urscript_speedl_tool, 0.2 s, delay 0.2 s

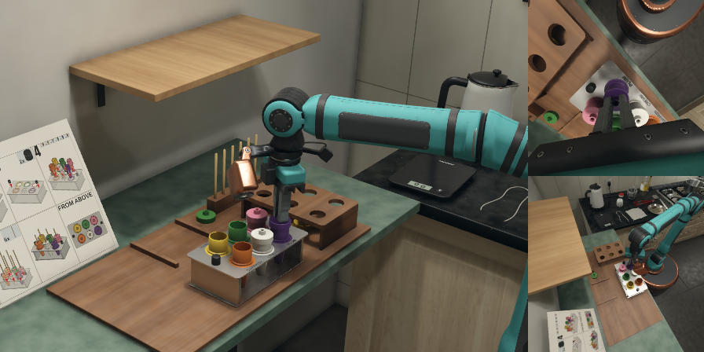R 71 853 1597, -1 100 1, 39 1 -92, 12. Camera 1885, 2 43 90, 100 -4 0

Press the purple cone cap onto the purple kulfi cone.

speedl(in_tool([-0.001, -0.001, 0.023, 0.00, 0.00, 0.00]), a=5)
rq_move(241)
